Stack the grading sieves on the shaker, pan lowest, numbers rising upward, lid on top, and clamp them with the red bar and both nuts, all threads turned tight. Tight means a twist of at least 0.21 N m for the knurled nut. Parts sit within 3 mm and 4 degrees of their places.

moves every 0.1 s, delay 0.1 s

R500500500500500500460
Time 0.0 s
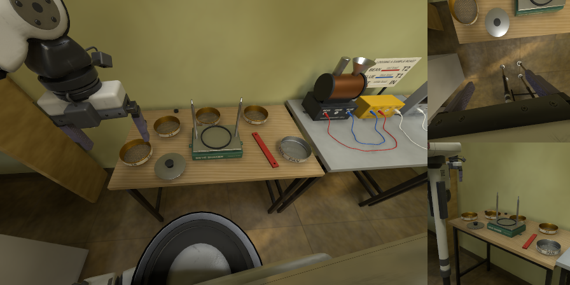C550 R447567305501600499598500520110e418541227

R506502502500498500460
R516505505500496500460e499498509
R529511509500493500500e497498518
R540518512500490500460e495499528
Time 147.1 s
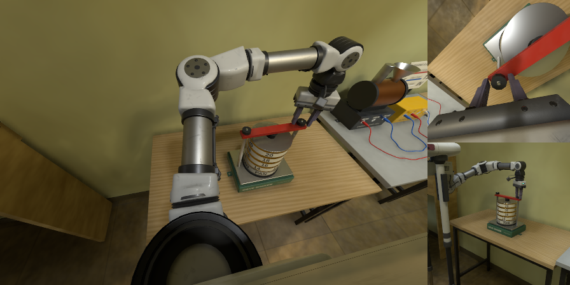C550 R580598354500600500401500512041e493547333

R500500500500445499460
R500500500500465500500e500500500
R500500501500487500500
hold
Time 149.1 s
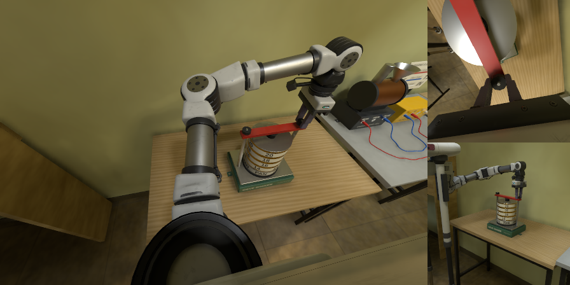C550 R580598354500600499507501600029e494558336

R501499501502559499500
R501499501502559499500e499499500
R501499501501558499500e497492498
R501499501501552499500
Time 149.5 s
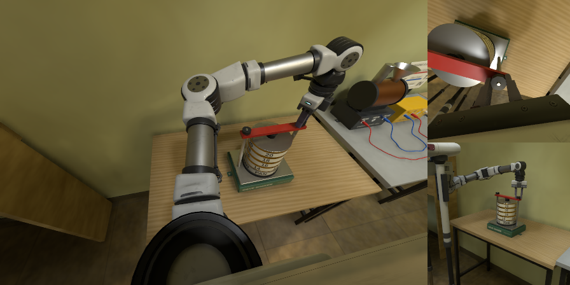C550 R580598354499600499580501559029e494558336

R501499501501545499500
R501499501501542499500
R501499501501539499500
R501499501501525499500
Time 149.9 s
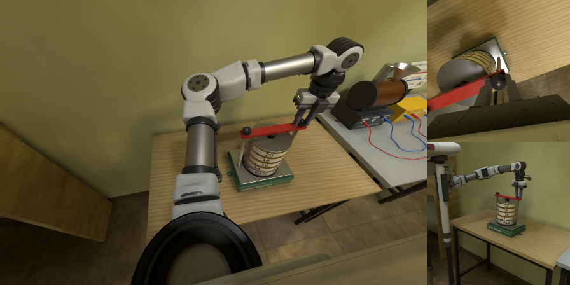C550 R580598354499600499600501494029e494558336

hold
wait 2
R501499501500502499518
hold
hold
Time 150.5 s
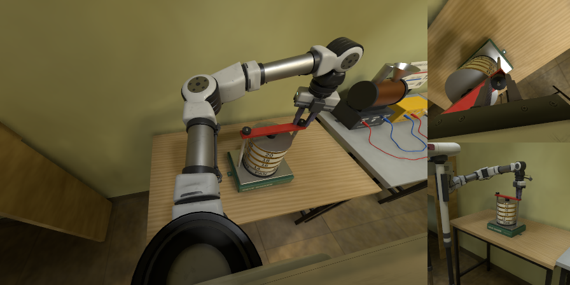C550 R580599354499600499597501474029e494559336

hold
hold
hold
R500496500
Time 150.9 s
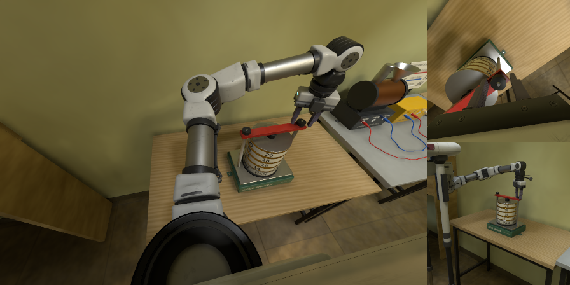C550 R580598354500600500596500473047e494559336

R500488500e499489497
R501476499500500500540e502480495
R502464498501500500540
R507460494500500500540
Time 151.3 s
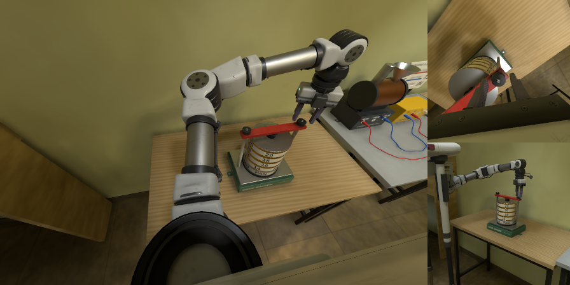C550 R580593354500600500596500473047e495554335

R513463489500500500540
R522470483500500500540
R528479479500500500528
R529490478
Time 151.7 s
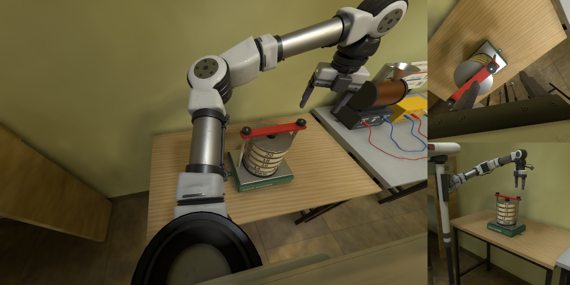C550 R586578350500600500596500473087e502546332

R526502480
R520510484
R513514490
R507511495
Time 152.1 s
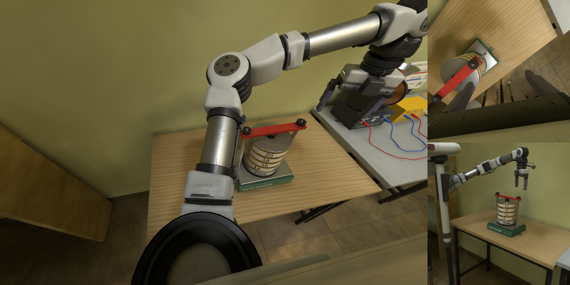C550 R596577341500600500596500473110e511545331

R503506498
hold
hold
hold
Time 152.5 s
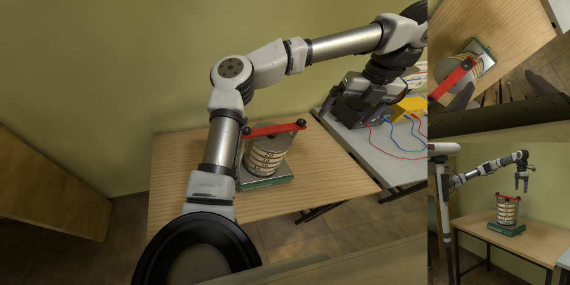C550 R598580340500600500596500473110e512546331

hold
hold
hold
hold
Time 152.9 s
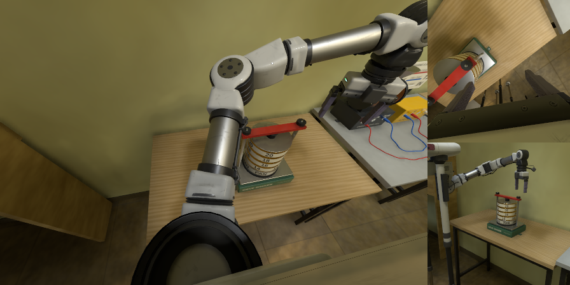C550 R598580340500600500596500473110e512546331

hold
hold
hold
hold
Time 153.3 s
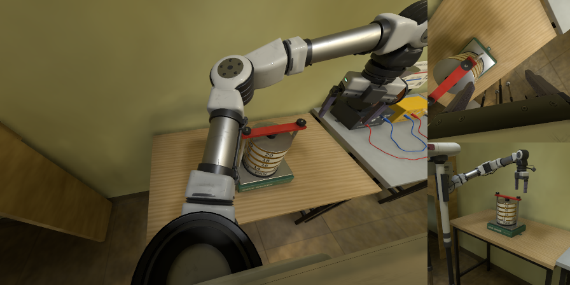C550 R598580340500600500596500473110e512546331

done
